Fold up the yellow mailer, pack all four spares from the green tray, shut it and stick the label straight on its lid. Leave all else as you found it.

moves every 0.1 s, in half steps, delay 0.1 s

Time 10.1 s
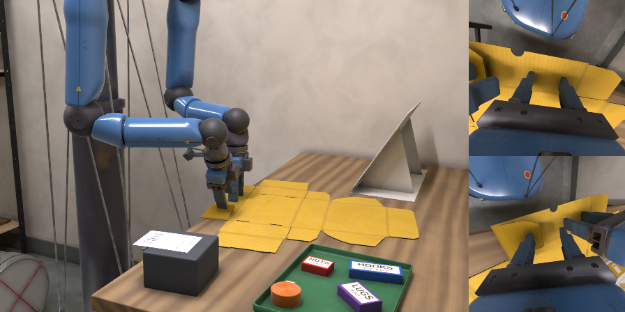C513 R494601570512589543524455586050e407542545 L501609594500600500527500596050e453541657

R494478465478500506500
R494486465482500508500
R495484464483500506500 L500530500
R495476459483500504500 L500520500
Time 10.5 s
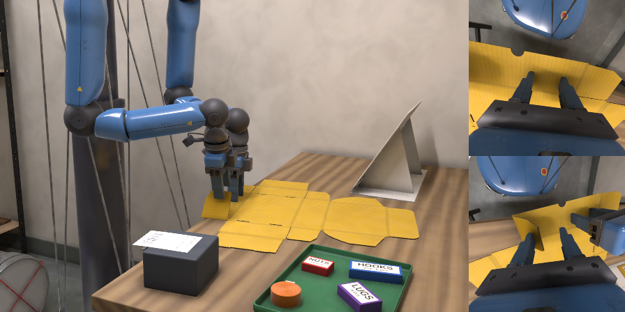C513 R491594563508596526526473593050e408542545 L501609594501600500527500596050e453541657

R491468458485500505500 L500508500
R491462458485500505500 L500496500
R492466454485500505500 L503486497500500500540
R506494442 L518486486500500500540
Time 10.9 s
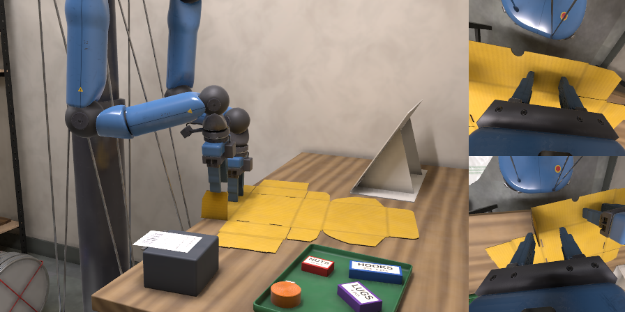C513 R490586553505599514527485595050e408542545 L501608594500600500527500596050e453541657

R521524431495500502500 L534492475500500500540
R529538426 L541498467500500500540
R535540423 L544500466500500500531
R533540423497500501500 L544500466
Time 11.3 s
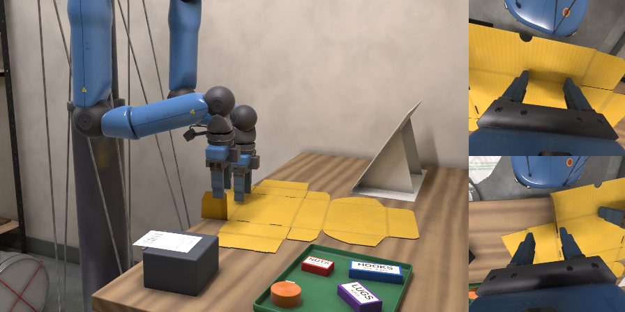C513 R494591538503599511527489596050e416542546 L508607588500600500527500596084e459542648

R532538424 L543498467
R530538424 L541498467
R530538424496500499500 L541498467
R529536427 L540498469
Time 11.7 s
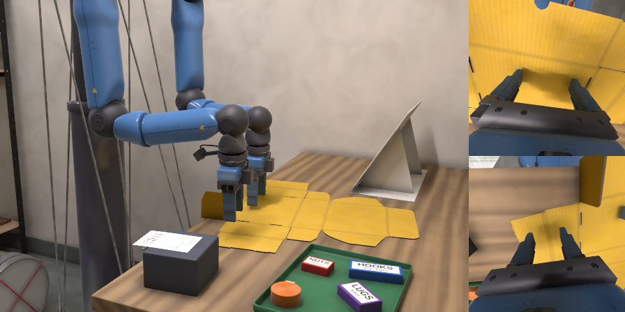C513 R501599520502599510527490596050e426542542 L518606581500600500527500596094e467542639

R526532435 L537500472
R517520457497500501500 L524500482
R508508484 L509500493
R501502498
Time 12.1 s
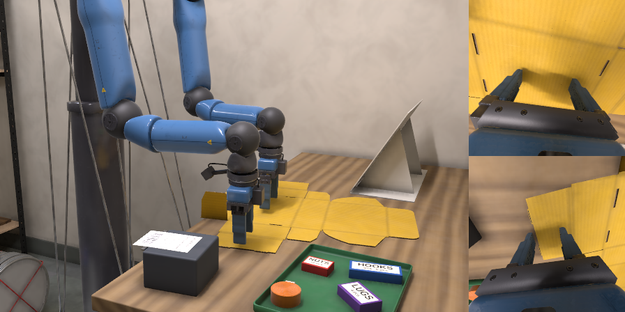C513 R506605509502600509527491596050e433541538 L525606575500600500527500596094e471542634

hold
hold
L500500500
R503504499 L501502498
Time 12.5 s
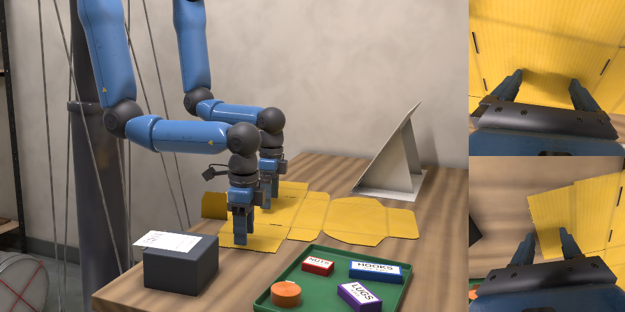C513 R506605509502600508527492596050e433541539 L525606576500600500527500596094e471542635

R502510501 L500514500
R499516502 L499526502
R499518504 L497532501
R499518504 L498528499
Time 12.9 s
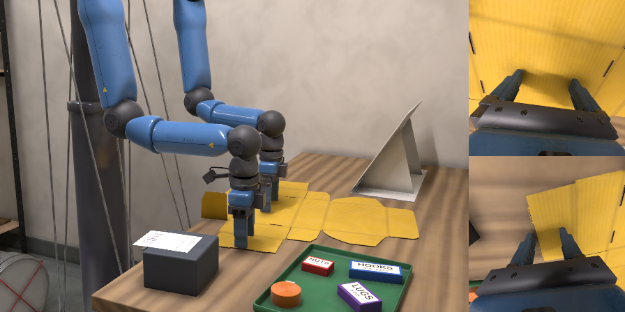C513 R506607509502600508527491596050e433541538 L525609576500600500527500596094e471541634

R503512508 L497530501
R506506511 L497532501
R508504512
R509504516
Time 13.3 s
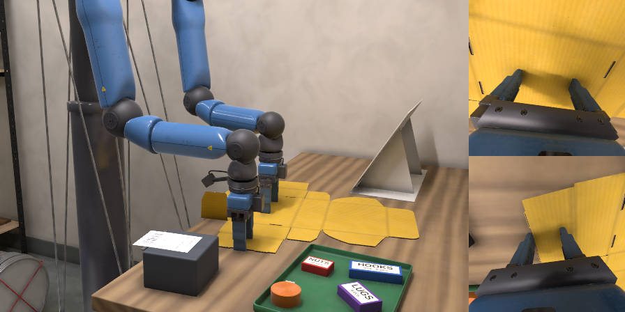C513 R506609510502600507527492596051e433541539 L525609576501600500527500596094e472541634

R509498516
R509492514
R509486514
R509484516
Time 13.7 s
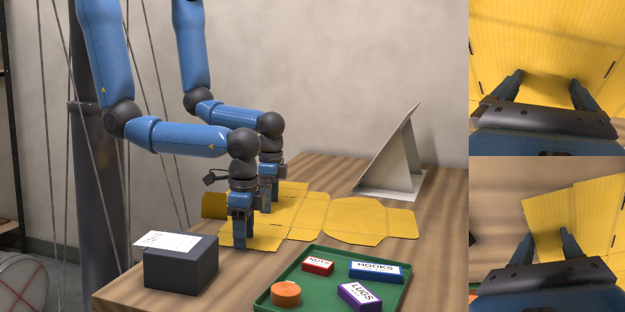C513 R506608511502600506528494596053e433541539 L525609576501600500527500596094e471541634

R509484516
R510484517
R510484519
R511484521
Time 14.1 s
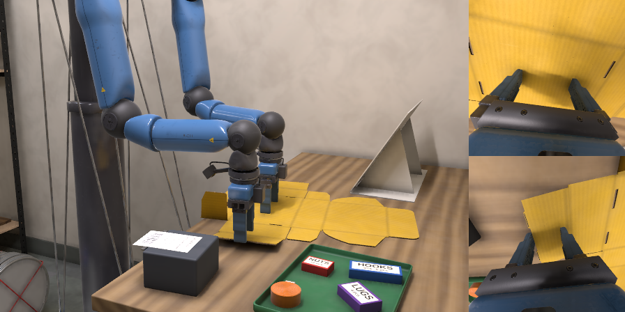C513 R506603511502600505528494596053e432541540 L525609576501600500527500596094e472541634

R512484524
R513484527
R514484531
R516484536
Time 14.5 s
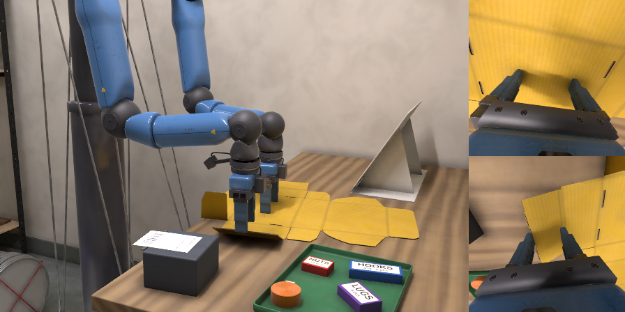C513 R507598514502600505528495596053e432541540 L525609576501600500527500596094e472541634

R517486543510498497500
R518492548
R520498549512498496500
R520504549514498497500
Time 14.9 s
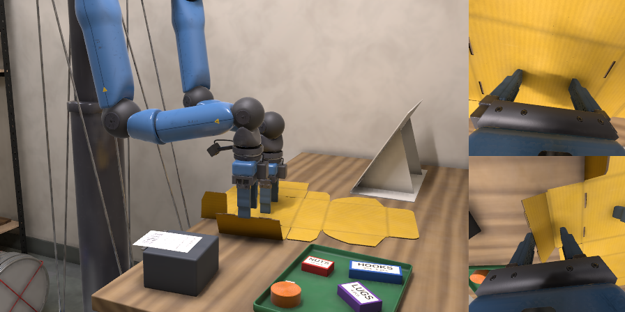C513 R509592521502600506527494596052e433541541 L525609576501600500527500596094e472541634

R519512550516498498500
R520518549517498496500
R518528546515498495500
R518536542512500496500
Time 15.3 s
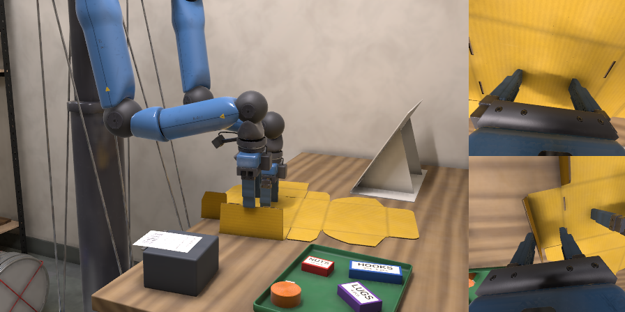C513 R512590532504599513527487595049e433541542 L525609576501600500527500596094e472541634

R515546534512500496500
R513552527512498496500
R513544522510498495500
R510536519508500497500
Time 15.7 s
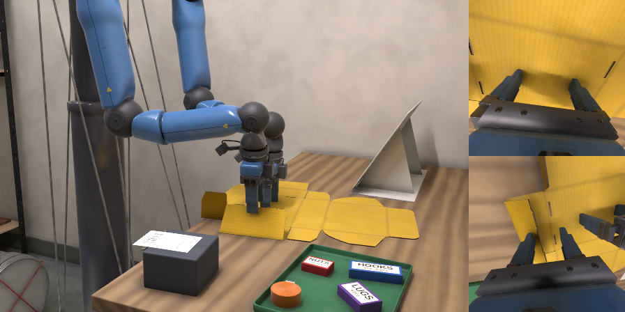C513 R514597539505598519527480594050e433542543 L525609576501600500527500596094e472542634

R507540516507500498500
R507538509
R504494491500500500500
R498450471493500502500
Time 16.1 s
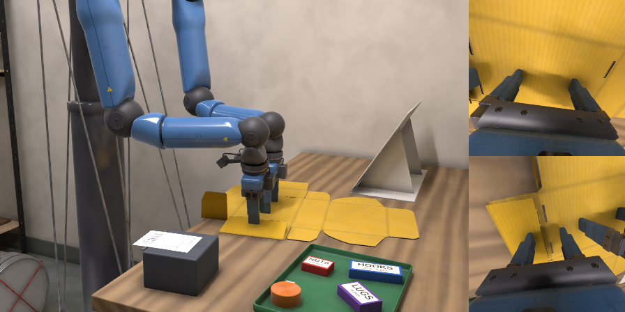C513 R515604543506597523526476593050e433541543 L525609576501600500527500596094e472541634

R491446451488500504500
R487458439488500504500 L497530501
R487462441490500505500 L497520501
R490460449492500503500 L497508501
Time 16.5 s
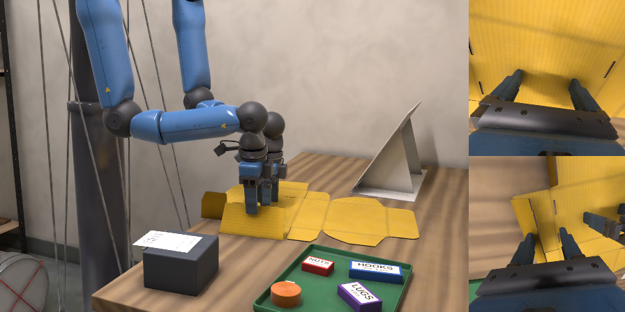C513 R512593532505599515527484595050e432542542 L525609576501600500527500596094e471542634

R492458454493500502500 L497496501
R497462458493500502500 L502486501500500500460
R537480472495500502500 L526484504500500500460
R579500486 L551492507500500500460
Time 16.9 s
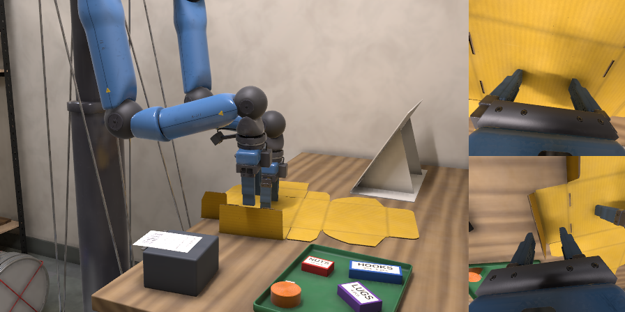C513 R512585522504599510527489596050e437541539 L526607576500600500527500596094e472541634

R601512490497500501500 L566496507
R602518491497500501500 L571498506
R584532494 L568500507500500500472
R558552501498500499500 L565498509
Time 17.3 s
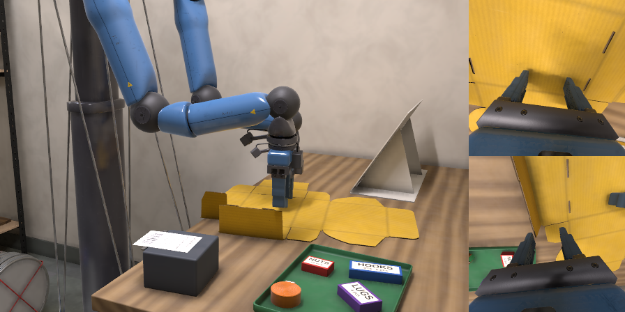C513 R533588520502600509527491596050e456534535 L540606577499600500527500596057e481539629

R527572508 L564498508
R506580511 L557498508
R499558508 L537498504
R499526504 L516500502
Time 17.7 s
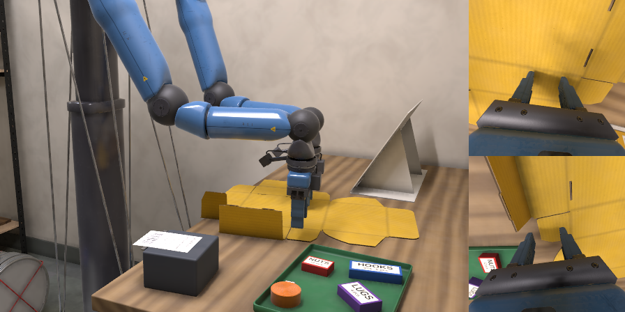C513 R538603522502600508527492596050e461532535 L553606579500600500527500596050e489536625

R499508502
hold
hold
hold
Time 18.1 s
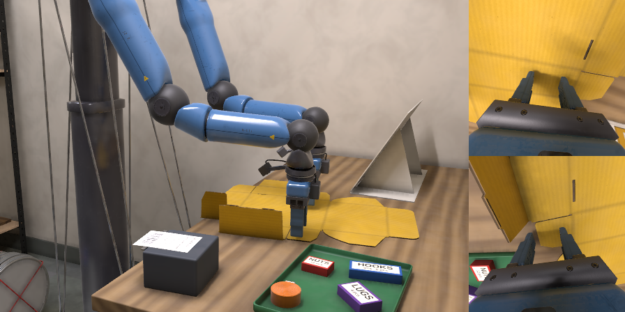C513 R538605522502600508527491596050e460532535 L554606579500600500527500596050e490536625

R499508502 L500514500
R501518503 L500528500
R501522503 L500532500
R501518503 L500528500
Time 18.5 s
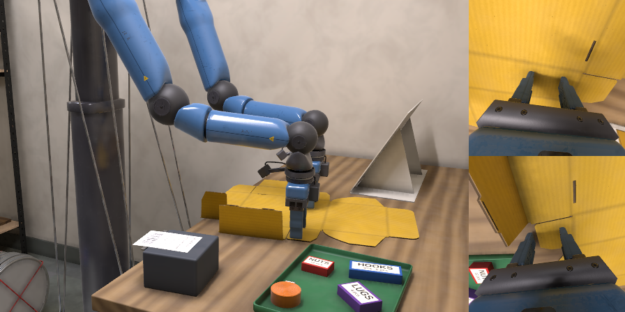C513 R538607522502600508527491596050e461531535 L554609579500600500527500596050e490536624

R503512508 L500532500
R508508512
R512506513
R513504516
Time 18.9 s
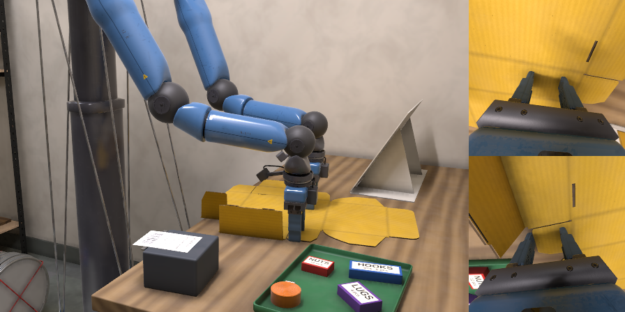C513 R538609524503600507527492596052e462531536 L554609579500600500527500596050e491535624

R511498515
R512492513504500500500
R511488515
R511484515
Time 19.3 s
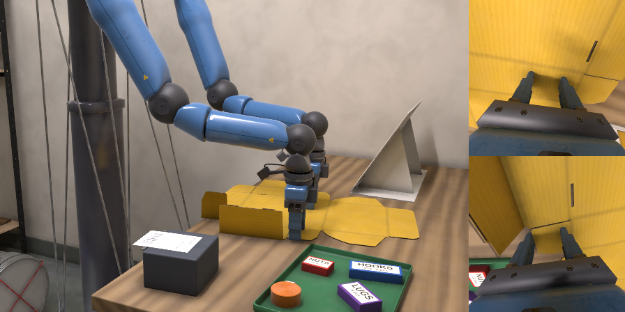C513 R538607524502600506527494596052e461532536 L554609579500600500527500596050e491536624

R513484516
R512486518
R513484520
R513484520
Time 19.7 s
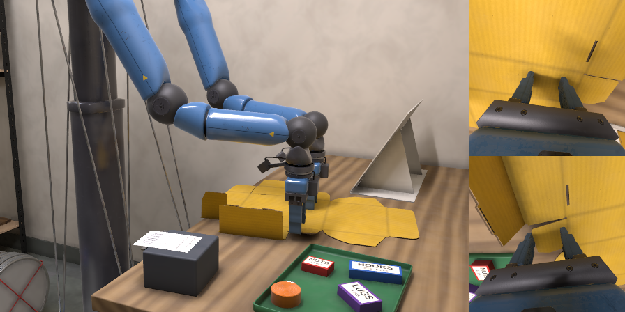C513 R538603525502600506527494596052e461532537 L554609579500600500527500596050e491536624

R515484523
R516486526
R516484530
R518484535
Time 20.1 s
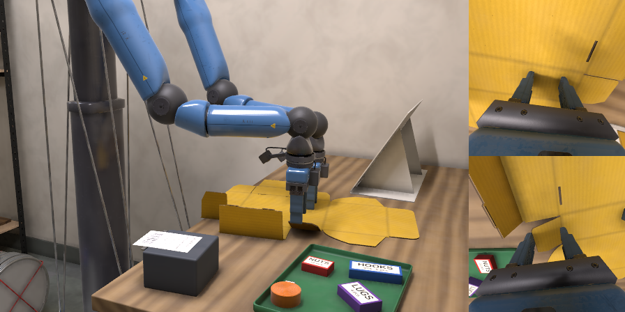C513 R539598527502600506527494596052e461532538 L554609579500600500527500596050e491535624

R519488540507500498500
R519492544510500497500
R520498547514498497500
R521502549519498497500
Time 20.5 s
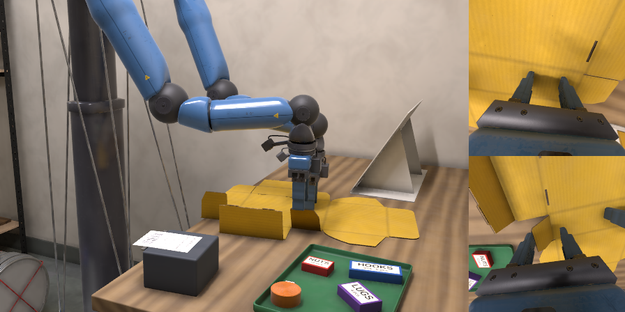C513 R541591535503600508528492596051e462532540 L554609579500600500527500596050e491535624

R521510549521500495500
R520518547522500494500
R519526544524498494500
R519534540524498494500
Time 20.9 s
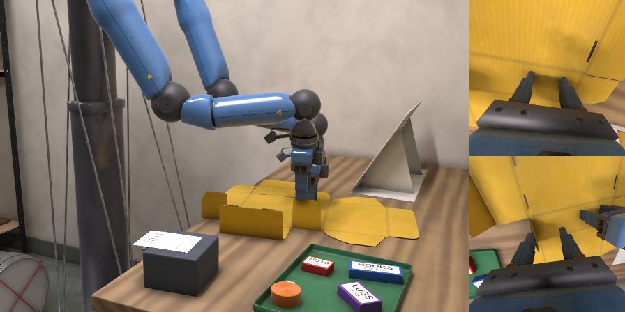C513 R544589546506598520527479594049e463531541 L554609579501600500527500596050e491535624

R517542533523500492500
R515542527524500492500
R515534523522500494500
R512534520519500495500
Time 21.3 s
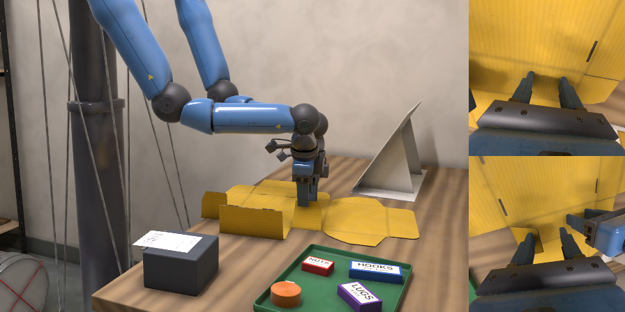C513 R547597553510593536525462589050e463531540 L554609579500600500527500596050e491536624

R509536514519500495500
R509530506514500497500
R504494491495500502500
R500460478476500508500
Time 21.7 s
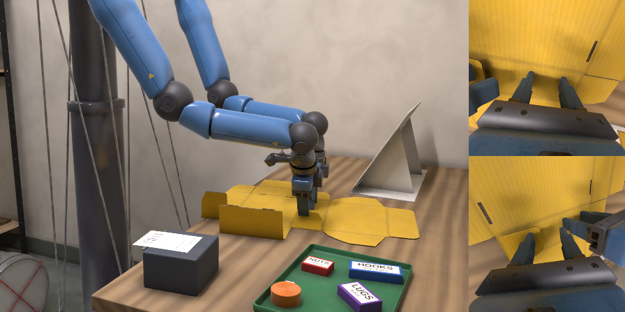C513 R547602556513588545524453585050e463531539 L554609579500600500527500596050e491536624

R497464471473500509500
R496480466480500507500
R495488464483500506500
R496486462481500505500 L500530500
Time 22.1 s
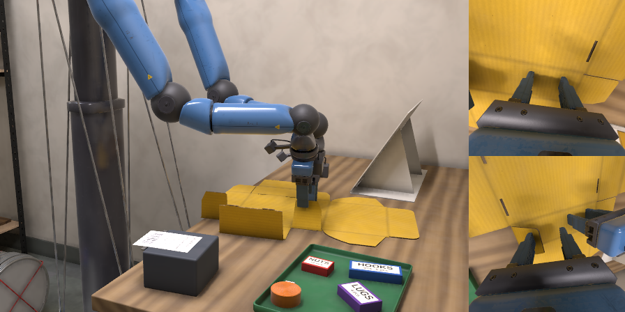C513 R545594550509595529526470592050e462532541 L554609579500600500527500596050e491536624

R495478459483500506500 L500520500
R495470457484500507500 L500508500
R493464457485500505500 L500496500
R492464465485500505500 L500486504
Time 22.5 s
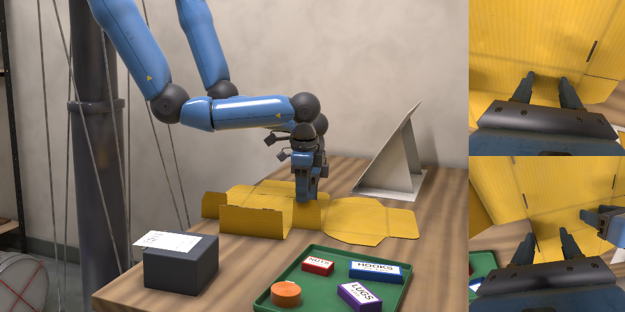C513 R544588540505599516527483595050e461532540 L554609579500600500527500596050e490536624

R499482508485500505500 L506484524498500499500
R511502554485500505500 L511488547496500500500
R517516571485500505500 L515492560496500500500
R519526566486500503500 L517496565495500502500
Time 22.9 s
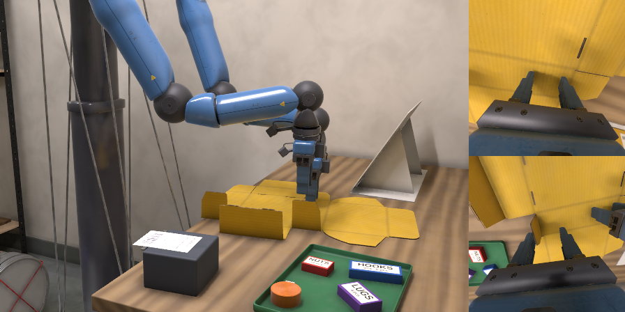C513 R545585545501600505527495596050e465530545 L556606586500600498527502596050e489537629

R512548539 L520498568495500502500
R505568515497500501500 L520500570495500502500
R499576502 L520498570496500500500
R500570500 L517498565496500500500
